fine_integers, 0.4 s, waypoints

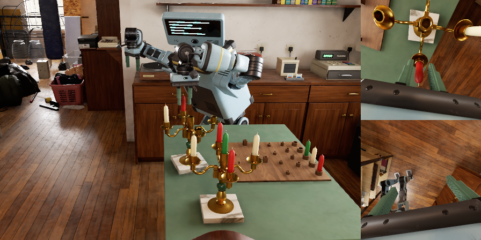R 320 -388 234, 0 0 -100, 0 -100 0, 110. L 535 385 258, 2 4 -100, 89 -45 0, 32. Base. Camera 1362 1376 702, -58 -72 -38, -78 63 1
32007,-38817,23367,-31412,16,4,11000,53470,38539,25815,-26563,-16340,-533,3222,0,0,0

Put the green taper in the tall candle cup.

32004,-38810,23369,-31413,16,6,11000,51367,44871,27238,-26221,-18065,-1779,3222,-12,-1,0
